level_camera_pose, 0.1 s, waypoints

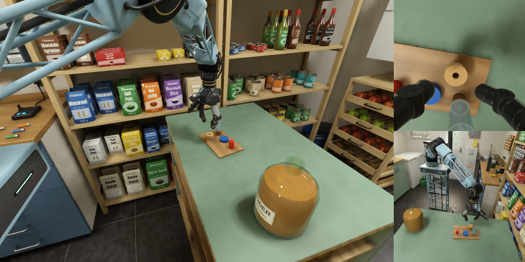R 39 430 806, -3 100 3, -56 -4 83, 48, tips 0 -42 175, 30 124 158, 0 29 176, -30 124 158. Camera 550, -2 52 86, 100 3 0
R510608452497600503444496583048t500500500i500500500m500500500r500500500

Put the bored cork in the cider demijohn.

R511612452498600503444496583059t500500501i500501499m500511503r500501499
